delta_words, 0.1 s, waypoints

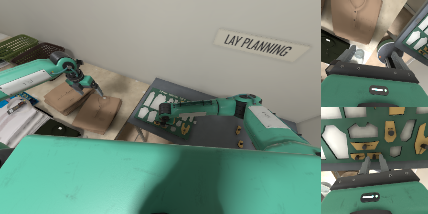R 26 705 279, 0 100 1, 96 1 -28, 28. L -405 497 392, 0 100 0, 100 0 -7, 110. Base. Camera 747, 0 86 52, 100 0 0

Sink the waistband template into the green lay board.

R right 40 up 20 near 20 open 3 L right 1 up 1 tipaway 0 B500500500
